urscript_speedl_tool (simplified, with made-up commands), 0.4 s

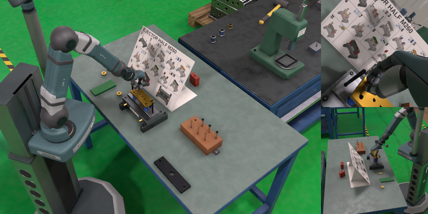R -122 1264 1348, 3 100 2, 71 -3 70, 6, tips 15 36 125, 24 56 125, 6 57 125. Base. Camera 1411, 0 72 69, 100 1 0

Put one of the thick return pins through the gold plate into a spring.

speedl(in_tool([0.000, 0.000, 0.001, 0.00, 0.00, 0.00]), a=5)
rq_move(219)
set_thumb([0.000, -0.014, 0.002])
set_index([0.001, 0.013, 0.001])
set_middle([-0.001, 0.015, 0.003])
set_base([0.000, 0.000, 0.000])
